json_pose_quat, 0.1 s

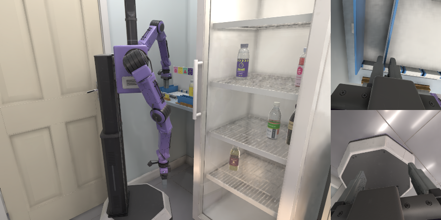R 199 -89 469, 0 0 -100, 0 -100 0, 94. L 296 572 969, 0 0 -100, 55 -83 0, 15. Base. Camera 109 -1268 1341, 9 95 -30, 99 -10 -2
{"right": {"position": [0.199, -0.089, 0.469], "rotation": [0.001, 1.000, 0.000, 0.000], "gripper": 0.094}, "left": {"position": [0.296, 0.572, 0.969], "rotation": [0.001, 0.957, 0.289, 0.001], "gripper": 0.015}, "base": [0.000, 0.000, 0.000]}

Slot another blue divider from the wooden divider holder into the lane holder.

{"right": {"rotation": [0.000, 1.000, 0.000, 0.000]}, "left": {"position": [0.311, 0.534, 1.003], "rotation": [0.001, 0.981, 0.196, 0.001]}}
